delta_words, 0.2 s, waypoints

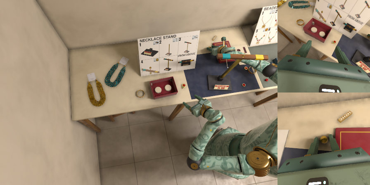R 569 1267 823, -29 70 65, 92 2 40, 35. L 320 1095 336, -41 62 67, 85 0 53, 79. Base. Camera 2109, 0 94 33, 100 0 0

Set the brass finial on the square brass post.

R left 1 down 4 away 2 tipaway 0 L right 0 B500500500
